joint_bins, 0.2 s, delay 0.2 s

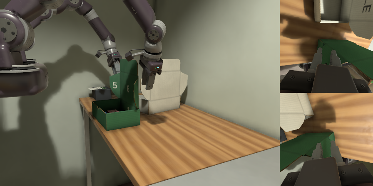R joints 11 40 6 95 40 44 -41, 516 -172 195, 11 44 -89, 3 -90 -44, 26. L joints 9 35 17 88 39 46 -38, 517 161 194, 10 -44 -89, -2 -90 44, 25. Torso joints 752. Base. Camera 124 -873 323, 45 87 -20, 89 -45 1

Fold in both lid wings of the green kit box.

128 128 128 128 128 128 128 57 128 128 128 128 128 128 128 56 128 128 128 128
